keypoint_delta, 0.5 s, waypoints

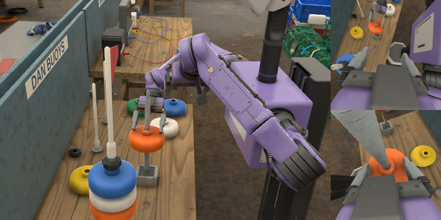R -42 783 1263, -13 66 -74, -99 0 17, 94. L 74 482 988, -5 78 63, 100 0 9, 94. Base. Camera 1027, 2 48 87, 100 -3 0

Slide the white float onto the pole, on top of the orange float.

R520490600500500500500500500 L501499500499501501499501500 B500500500
